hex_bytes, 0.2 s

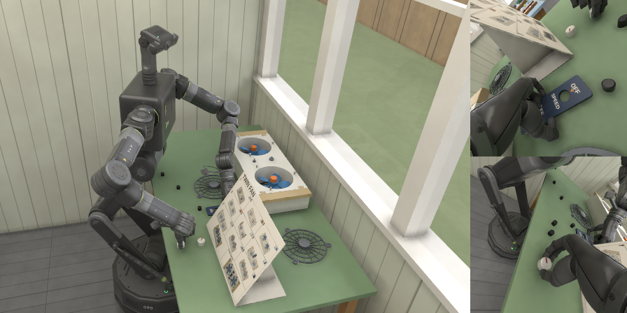R -137 1187 1191, 0 100 0, -4 0 100, 22, tips 15 27 124, 24 65 126, 6 64 125, -10 43 56, -22 42 51. L 40 1208 1430, 0 100 0, -32 0 95, 32, tips 15 -14 108, 16 -79 108, 7 -44 64, -10 -42 57, -22 -41 51. Base. Camera 2006, 4 54 84, 100 -6 0

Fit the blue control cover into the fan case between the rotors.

7FB7FD803800800800EDB8008008008008008008008008008008008008008008007FC7FE78F800800800D0F800800800800800800800800800800800800800800800800800800
